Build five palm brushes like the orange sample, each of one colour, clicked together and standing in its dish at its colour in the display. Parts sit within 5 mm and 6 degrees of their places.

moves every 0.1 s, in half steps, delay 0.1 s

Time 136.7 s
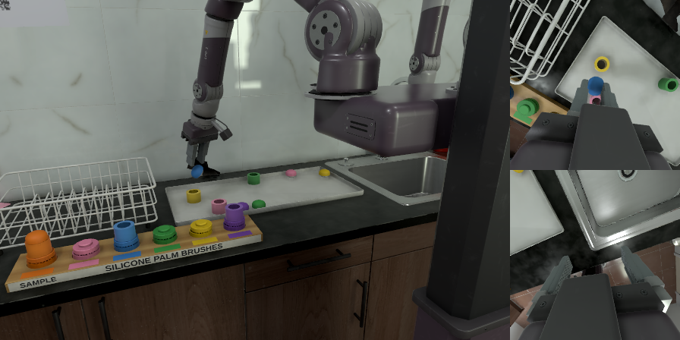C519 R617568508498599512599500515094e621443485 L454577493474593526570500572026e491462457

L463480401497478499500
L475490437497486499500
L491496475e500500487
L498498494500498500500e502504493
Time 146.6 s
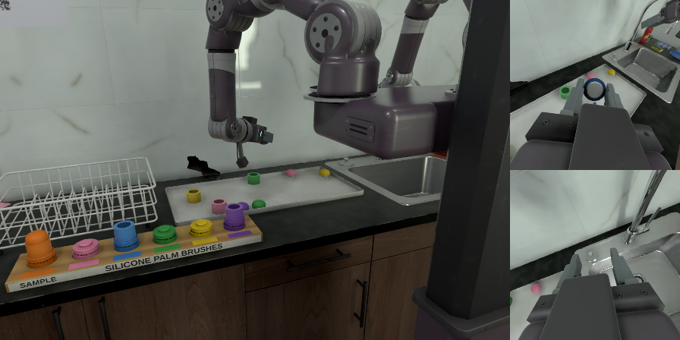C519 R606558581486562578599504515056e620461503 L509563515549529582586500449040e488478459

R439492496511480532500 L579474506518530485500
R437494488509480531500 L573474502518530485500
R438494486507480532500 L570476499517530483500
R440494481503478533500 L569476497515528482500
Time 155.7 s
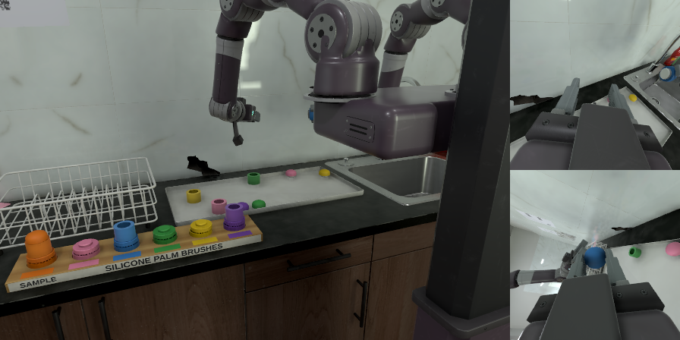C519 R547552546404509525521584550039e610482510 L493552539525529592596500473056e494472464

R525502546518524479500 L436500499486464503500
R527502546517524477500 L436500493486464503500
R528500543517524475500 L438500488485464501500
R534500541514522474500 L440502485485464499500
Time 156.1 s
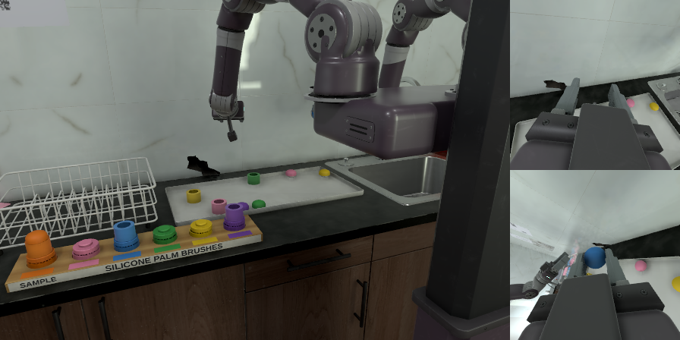C519 R553553558414522546547568556039e610475508 L477553539497541591600500503056e496466463

R537502540514522474500 L440502481487464498500
R541502539513522472500 L445500475487464498500
R544502535511522471500 L447500470487464498500
R547502532508522469500 L450500467486464496500
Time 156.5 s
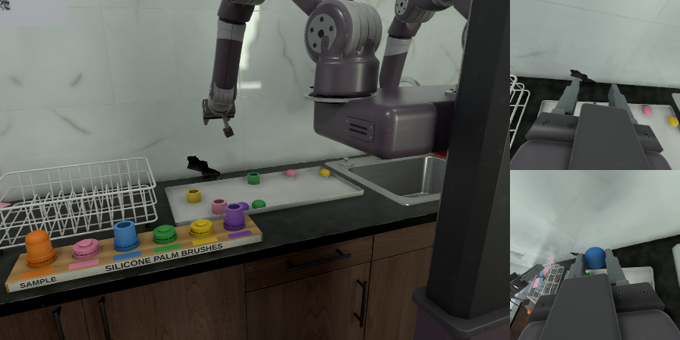C519 R560554566426532559566553553039e611471507 L465554535477549584597500526056e497463462

R549500530506520470500 L453502463485466495500
R552500526504520469500 L456502460487464494500
R556502521503520467500 L463502456487464494500
R559502517501520468500 L476502456484472491500
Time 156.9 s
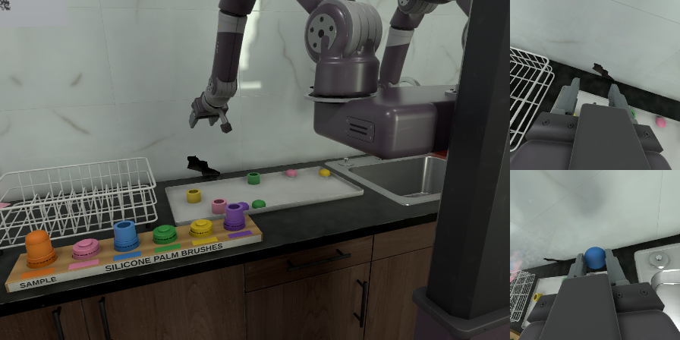C519 R573555573448546572585530543039e612465504 L454555525457559568585500553056e498458460

R560502515499520468500 L492502454481480488500
R560502508497518467500 L512502456475488483500
R561502500492516467500 L529506456471496478500
R555502489486514471500 L539504454470500476500
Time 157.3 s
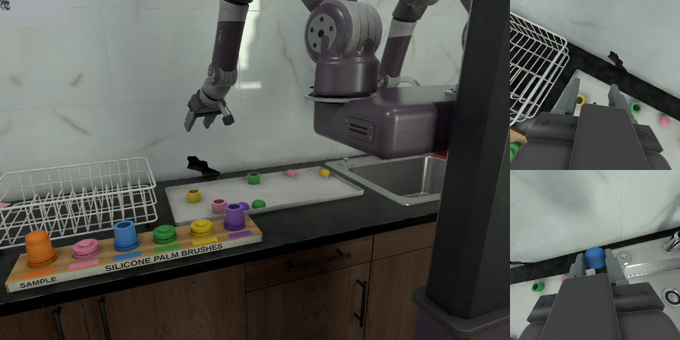C519 R584555576467556576594511532039e612461502 L454556517458573554579500561056e500454458

R543504478479510478500 L540504452470500476500
R529504462472506482500 L543504449469500477500
R519504451468502488500 L543504447469500477500
R516504443464500489500 L544504444470500476500
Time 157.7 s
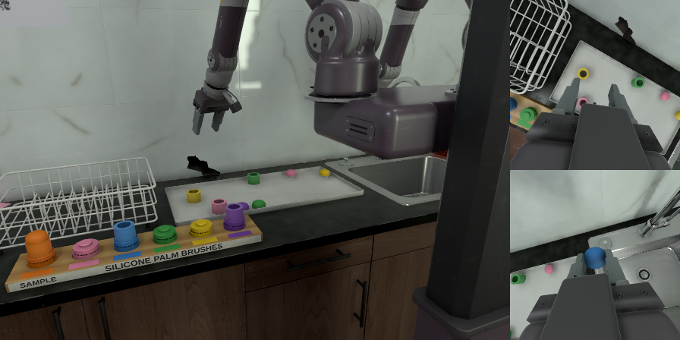C519 R593557568483575564597500526039e613453498 L464557505474591533579500562056e502446455

R514504444465500491500 L542502445471500478500
R509500465477500495500 L528500465482502485500
R504500488
hold
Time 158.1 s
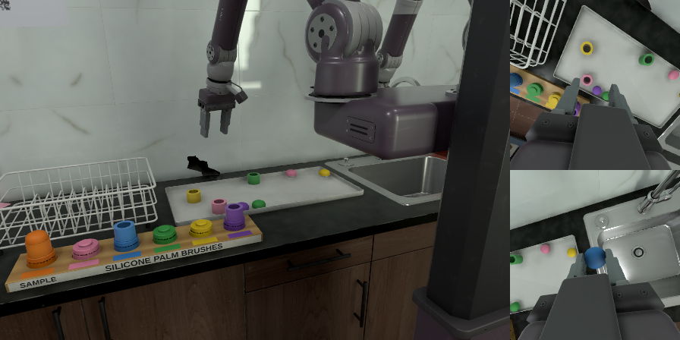C519 R595557561486585550597500526039e613449496 L469557498484596521579500561056e503444454

L502500499498500501500
hold
hold
hold
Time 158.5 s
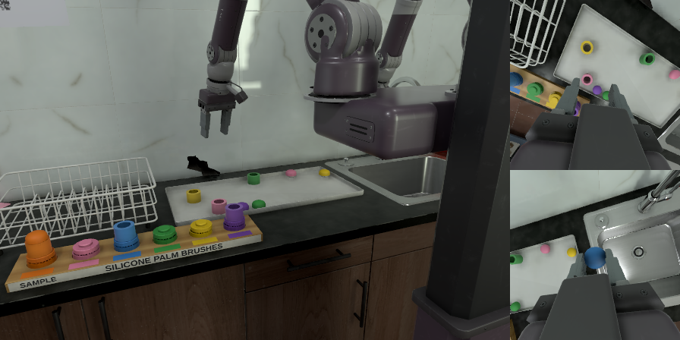C519 R595558561486585550597500526039e613449496 L469558498484597520579500561056e503444454

hold
hold
R502500499
hold
hold
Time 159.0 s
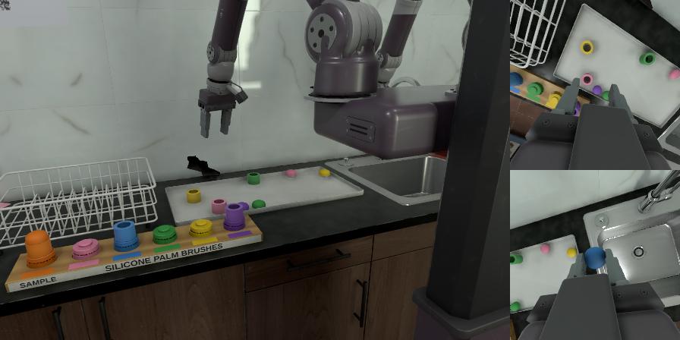C519 R595558561486585550597500526039e613449496 L469558498484597520579500561056e503444454

hold
R508500469485500495500 L522498473488500489500
R516502443469500492500 L541498449476500481500
R518500432465500491500 L542498445476498481500
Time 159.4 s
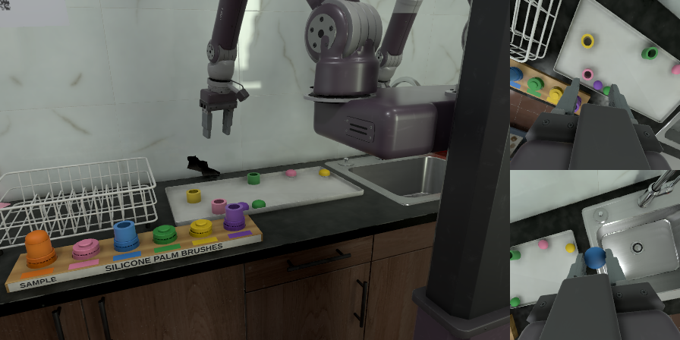C519 R596558557488589544597500526039e613448495 L472557494489598514579500561056e503444454

R521502427463500492500 L537498453479498482500
R521502427463500490500 L524498470485500488500
R519500428463500490500 L512500485492500494500
R517500435467500490500
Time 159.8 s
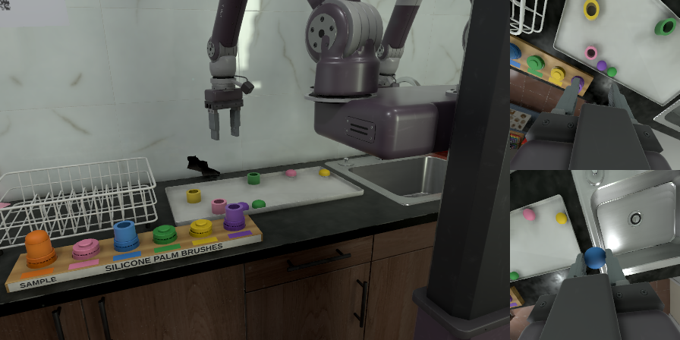C519 R601558542495598518596500526039e614444493 L479557486499600501579500562056e504442453

R514500444472500493500
R510500463482500496500
R503500480490500497500
R485506488496496499500
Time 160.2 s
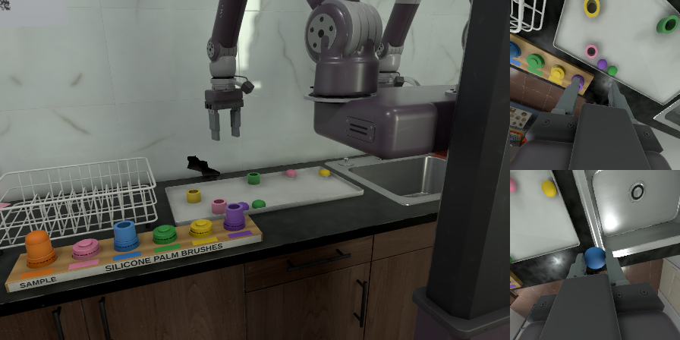C519 R603559532500600501596500526039e614443493 L479558486500600500579500562056e504443453

R464516487498488501500
R438526481500480500500
R417534474501474502500
R410538472501472502500
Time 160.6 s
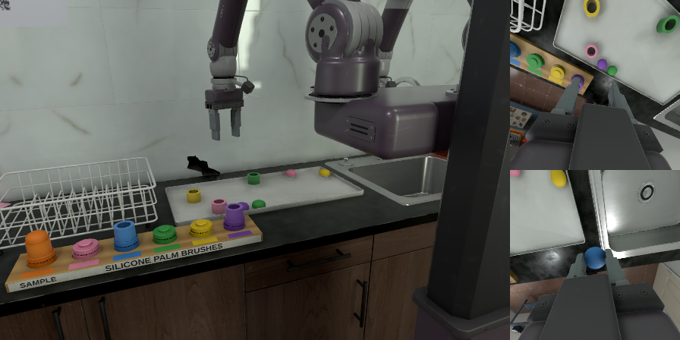C519 R590565528501600500592500540039e605447494 L479558486500600500579500562056e504443453

R410538472501472502500
R410538472501472502500
R408538473501472502500
R408538473501474502500
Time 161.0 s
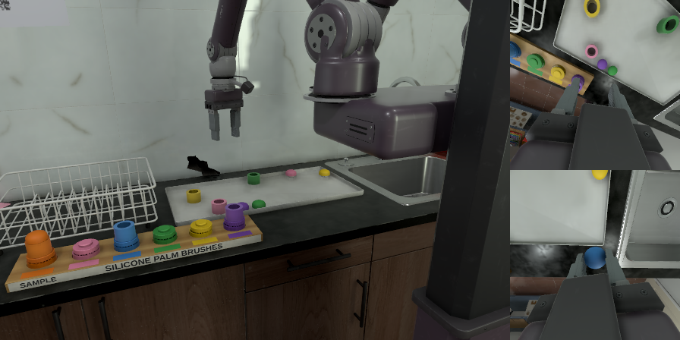C519 R573572522501600500583499556039e595453493 L479558486500600500579500562056e504443453

R408538473501476504500
R410540472501476504500
R410540472501476502500
R408538475499478503500
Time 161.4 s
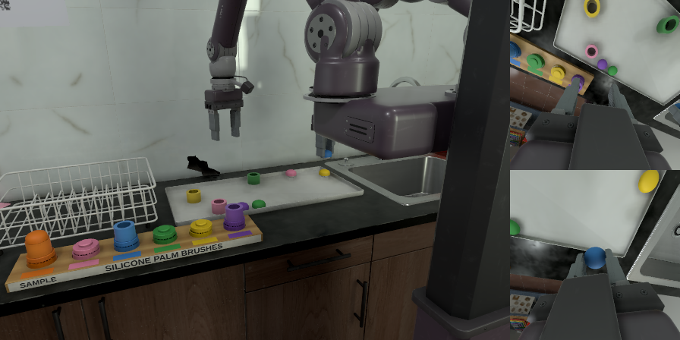C519 R552582516501600500571499571039e581463490 L479558486500600500579500562056e504443453

R408538475499480503500
R408538475501480502500
R410538472501480504500
R412536474501482504500
